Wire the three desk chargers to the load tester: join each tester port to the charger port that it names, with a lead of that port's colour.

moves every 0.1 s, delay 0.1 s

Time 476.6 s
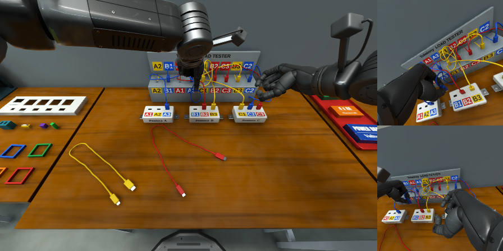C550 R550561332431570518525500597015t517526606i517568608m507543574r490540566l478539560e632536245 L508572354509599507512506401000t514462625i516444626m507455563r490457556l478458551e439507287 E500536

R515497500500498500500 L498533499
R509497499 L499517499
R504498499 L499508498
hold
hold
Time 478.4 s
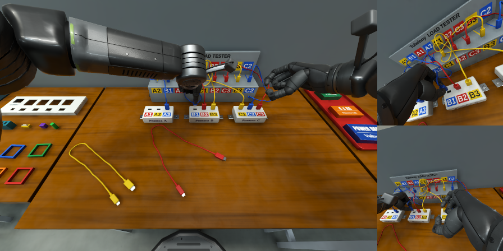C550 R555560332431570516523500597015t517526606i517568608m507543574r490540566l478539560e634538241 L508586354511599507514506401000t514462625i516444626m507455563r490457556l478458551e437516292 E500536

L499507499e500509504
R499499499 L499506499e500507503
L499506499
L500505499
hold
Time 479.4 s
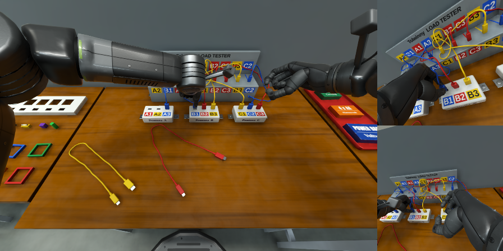C550 R555560332431570516523500597015t517526606i517568608m507543574r490540566l478539560e634538241 L508590354512599508517506402000t515462625i516444626m507455563r490457556l478458551e436521294 E500536

L498497499t502483494i503517493
L498493499
L499490498
L499486498500502500500
L499486499500504500500
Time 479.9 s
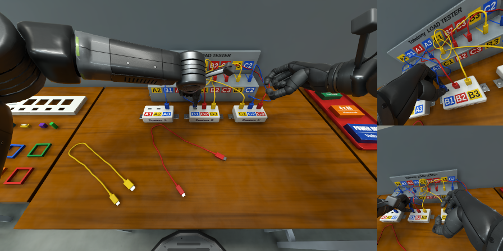C550 R555560332431570516523500597015t517526606i517568608m507543574r490540566l478539560e634538241 L508588353512599508517505402000t514462625i516444626m507455563r490457556l478458551e436520293 E500536

L499489500
L499493500
L499497499
hold
hold
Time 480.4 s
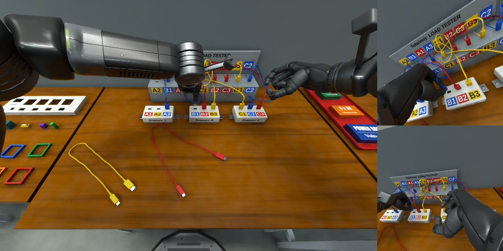C550 R555560332431570516523500597015t517526606i517568608m507543574r490540566l478539560e634538241 L508584353512599507513505401000t514462625i516444626m507455563r490457556l478458551e435518293 E500536

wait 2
L499504499501500497500
L499509499501499495500e497503501
L498512499501499495500e495506502
L498509499501499497500e498505502
L499508498
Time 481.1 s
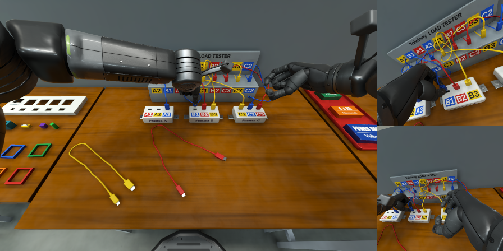C550 R555560332431570516523500597015t517526606i517568608m507543574r490540566l478539560e634538241 L508587354517598508515506401000t514462625i516444626m507455563r490457556l478458551e433520293 E500536

L499506499
L499505499
L499505500
L499504499
hold
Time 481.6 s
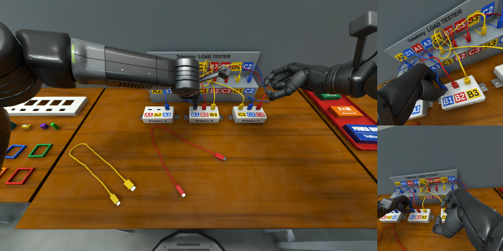C550 R555560332431570516523500597015t517526606i517568608m507543574r490540566l478539560e634539241 L508591354518598509515506401000t514462625i516444626m507455563r490457556l478458551e433522294 E500536

hold
L499503499500499500500t503475489i504524489
Lt504470486i506529485
Lt504469486i506530485
Li505530484
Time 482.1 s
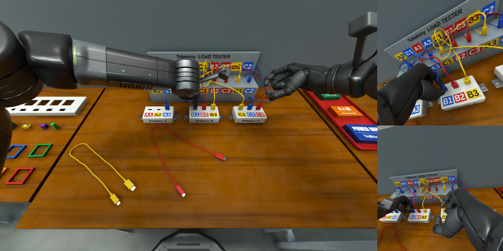C550 R555560332431570516523500597015t517526606i517568608m507543574r490540566l478539560e634539241 L508591354518598509516507401000t514461624i517444626m507455563r490457556l478458551e433522295 E500536

L498503500t505470486
L498504500
L498505500499499500500
L498507499
L498509499
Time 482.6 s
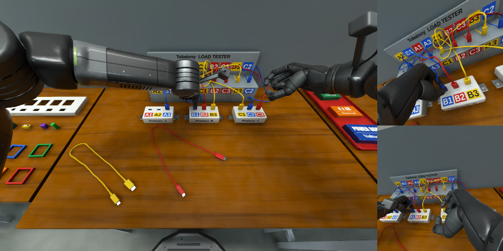C549 R555560332431570516523500597015t517526606i517568608m507543574r490540566l478539560e634539242 L508591354518598509516507401000t514461624i516444626m507455563r490457556l478458551e433522295 E500536

L498512499500499500500
L498514499
L498513499
L498513499
L498513499
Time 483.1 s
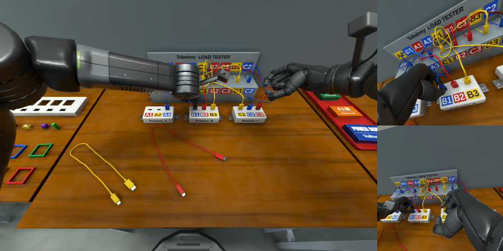C549 R555560333431570517523500597015t517526606i517568608m507543574r490540566l478539560e634539242 L508593355519598510517507402000t514461624i516444626m507455563r490457556l478458551e433524296 E500536

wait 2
L498508499t504474489i505526488r500500499
L498504499t503477491i504522490
L499500499t503480492i504520492
L499496499t503481493i503519493e504495499
L499496499t503483494i503517494
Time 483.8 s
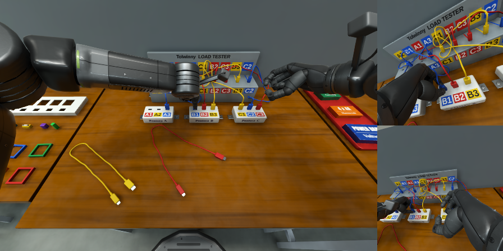C550 R555560333431570516523500597015t517526606i517568608m507543574r490540566l478539560e634539242 L508592354518598510517507402000t514462625i516444626m507455563r490457556l478458551e433523295 E500536

hold
Lt503483494i503516494
Lt503484495
hold
L499498499t502486495i502513495m500501501r500500501l500500501
L499499499t502495497i501505497m500501504r500500503l500500503
L499500499t501505499i499495499m500501508r500502507l501502506
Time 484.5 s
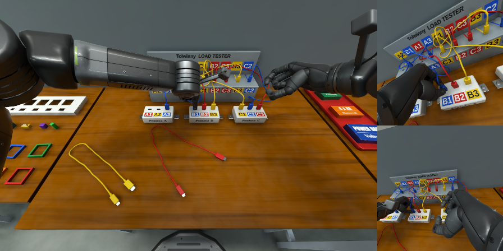C550 R555560332431570516523500597015t517526606i517568608m507543574r490540566l478539560e634538241 L508592354518598509517506402000t514462625i517444626m507455563r490457556l478458551e433522294 E500536

Lt501508500i498492500m499501509r500503508l501502507
Lt501509500i498491500r500502506
Lt501506500i499492500r500501503l500501503
R497500499499501498500 L499496500t500502500m500500502r500500502
R492499497498502497500 L499488499
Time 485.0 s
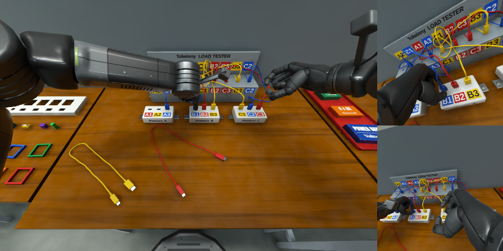C550 R555560332431570516523500597015t517526606i517568608m507543574r490540566l478539560e634538241 L508592354518598510517506402010t515471624i515435625m506456573r490460565l479461559e433522294 E500536

R487499494497504495500 L499478499i499498500
R482499492496506493500 L498469499i499499500
R480499491495508491500 L498460499500499500500i499500500e499483492
R477499491495509491500 L498450499i500501500e499478489
R476499491494510490500 L491447495497497499500i500502500e493478487
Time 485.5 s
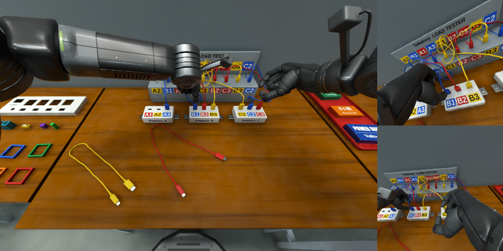C550 R549560330439577517531503595015t517526606i517568608m507543574r490540566l478539560e631533246 L508581354518598509518506402012t515472624i515433625m506456575r490460566l478461559e432518292 E500536

R476500490494510490500 L480450489493494497500i500502500e484481486
R476500490494510490500 L467464483489490495500i500502500e475487486
R476500490494509490500 L459478480487487494500e469492486
R475500491494509490500 L456489479486486493500e466498487
R475499491494510490500 L455494479485486493500
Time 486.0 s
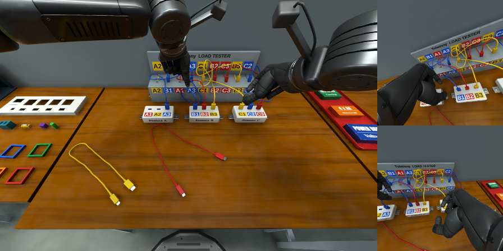C550 R539561326455587518546506588015t517526606i517568608m507543574r490540566l478539560e620520259 L497562348523597500529493405011t515472624i515435625m506456574r490460566l478461559e424509285 E500536

R476500491493510490500e459469523 L455495478485486493500
R476500490493510490500e458471520 L455495478485485494500
R476500491494509490500e455474519 L455494477486485494500
R476501490494509490500 L455495477485485494500
R476499492494509490500 L455494477485486493500
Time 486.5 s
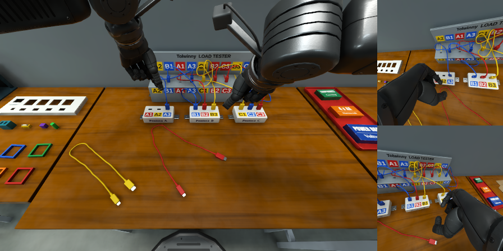C550 R529562322472595514561506579015t517526606i517568608m507543574r490540566l478539560e601506269 L477559338535592485549468419011t515472624i515435625m506456574r490460566l478461559e407510278 E500536

R476500491493510490500 L455495477485486493500
R477500492493510490500 L455495478485486493500e470509479
R477501491494509491500 L456495478485486494500
R479501492494509491500 L456495477485486494500
R482501492495508492500 L457495477486486494500
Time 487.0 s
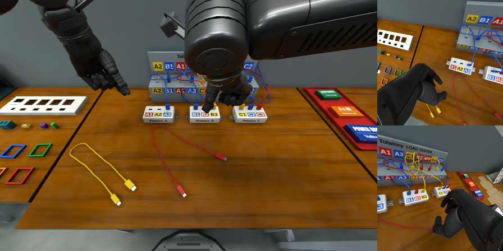C550 R519563318490599507573503568015t517526606i517568608m507543574r490540566l478539560e580499276 L456557327551582473560444443011t515472624i515435625m506456574r490460566l478461559e392515269 E500536

R486500494496506494500 L462495479487487494500
R490500495497504496500 L469496483489489495500
R494500497498503497500 L480497488492493497500
L490498494
hold
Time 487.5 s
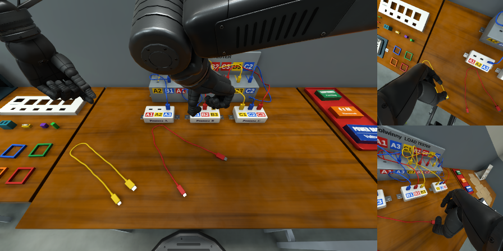C550 R512563315500600501580499560015t517526606i517568608m507543574r490540566l478539560e566498279 L440555318564571470563429468011t515472624i515435625m506456574r490460566l478461559e383520260 E500536

hold
hold
hold
hold
R502499499 L502499499
L503499499
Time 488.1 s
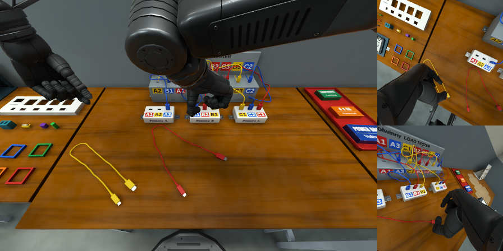C550 R512563315501600500580499560015t517526606i517568608m507543574r490540566l478539560e565498279 L439555318564570469563429469011t515472624i515435625m506456574r490460566l478461559e382521260 E500536

hold
hold
hold
B499500500
B492503500
B479508500
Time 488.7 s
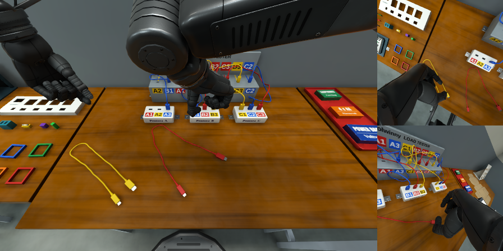C550 R512563315501600500580499560015t517526606i517568608m507543574r490540566l478539560e566498279 L439555318564570469563429469011t515472624i515435625m506456574r490460566l478461559e382521260 E500536

B464514500
B452518501
B445520501
B444521501
B448520501
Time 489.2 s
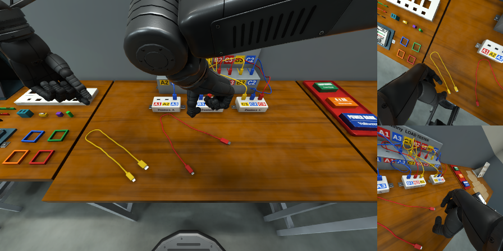C550 R512563314501600501580499560015t517526606i517568608m507543574r490540566l478539560e566497279 L439554317564571469563429469011t515472624i515435625m506456574r490460566l478461559e382521259 E500536

B457516501
B470511500
L503500502 B485506500
hold
hold
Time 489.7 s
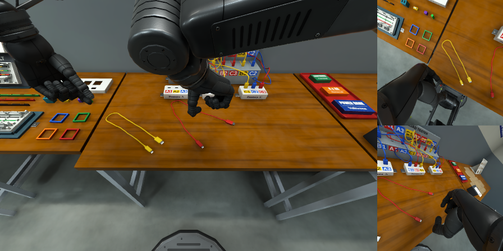C549 R513563316501600501580499560015t517526606i517568608m507543574r490540566l478539560e567498281 L440555319564571469563429469011t515472624i515435625m506456574r490460566l478461559e383521262 E500536

R501500502
hold
hold
hold
hold
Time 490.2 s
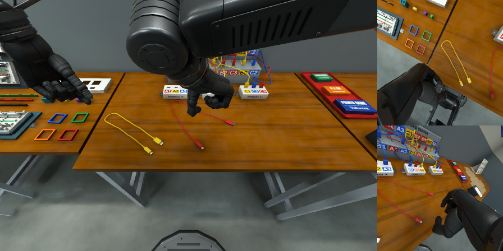C550 R512563315501600500580499560015t517526606i517568608m507543574r490540566l478539560e566498279 L439555318564570469563429469011t515472624i515435625m506456574r490460566l478461559e382521260 E500536

hold
hold
hold
R501509498t500501500i500499500 L501498498
R501521499 L501498497
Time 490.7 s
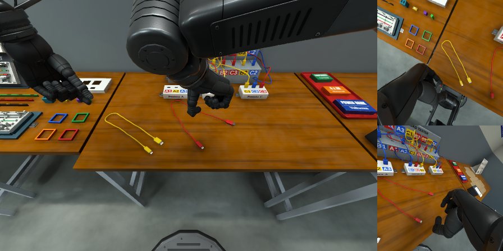C550 R512563315501600500580499560015t517526606i517568608m507543574r490540566l478539560e566498279 L439555318564570469563429469011t515472624i515435625m506456574r490460566l478461559e382521260 E500536

R501536499t501505498i501495498m500500499r500500498l501500498 L501498497
R501543499t500501500i500499500m499500500r500500499l501500500 L501498497500499500500
R500546499t500504499i500496499m500500499r500500499l501500499
R500546499500500501500t500500501i500501501m500500501r500500501l500500501e491519514 L500498497
R500543499t500501499i500497499m500501500r500500501 L500498497
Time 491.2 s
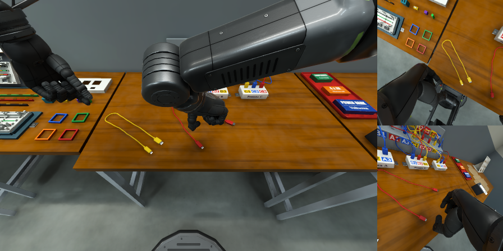C550 R512580315501600500580499560010t517529606i518565607m506543573r490540565l479539559e564505285 L439555317564570470564429470011t515472624i515435625m506456574r490460566l478461559e382521260 E500536

R501539498t500498501i500501501m500500501
R501531499 L501498498
R501522499t500499501 L501498498500499501500
R501512499
R501505499 L501498498
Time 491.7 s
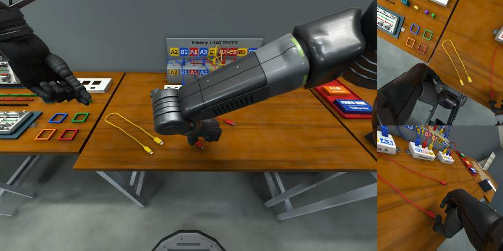C550 R512597315500600500580500560011t517528607i518565608m506543574r490540566l479539560e561513290 L439554317564571470564429470011t515472624i515435625m506456574r490460566l478461559e382521259 E500536

hold
hold
hold
R501508499
R501516500
R501521500e496519509
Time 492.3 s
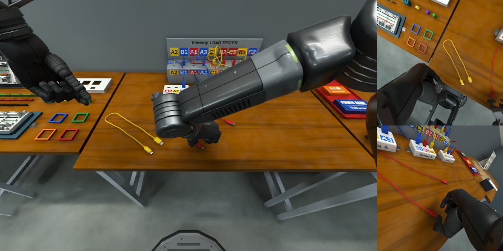C550 R512599315500600500580500560011t517529607i518565608m506543574r490540566l479539560e560514291 L439554317564571470564429470011t515472624i515435625m506456574r490460566l478461559e382521259 E500536

R500518500e500521510
R500515499e501519508
R501511499
R501506499500500500500
R501502499
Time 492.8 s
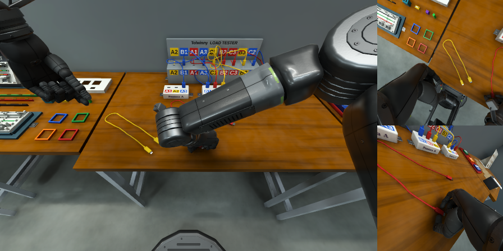C550 R512608315500600500580500560011t517529607i518565608m506543574r490540566l479539560e560522295 L439554317564571470564429470011t515472624i515435625m506456574r490460566l478461559e382521259 E500536

hold
Rt500503500i500498500
Rt500505500i500495500
hold
Ri500496501
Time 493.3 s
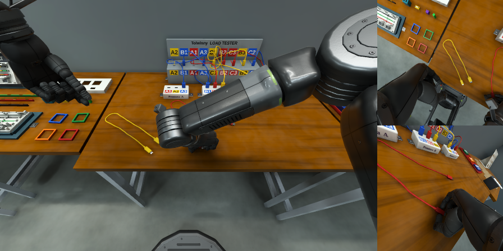C550 R512609316500600500580500560006t517532606i518562607m506543574r490540566l479539560e560523295 L439554317564571470564429470011t515472624i515435625m506456574r490460566l478461559e382521259 E500536

Ri500496501
Rt500501500i500496501
Ri500498500
Rt501502498i501497498m500500499r500500499l500500499
Rt501506496i501494496m500500497r500500497l501500497
Rt501509495i502492495
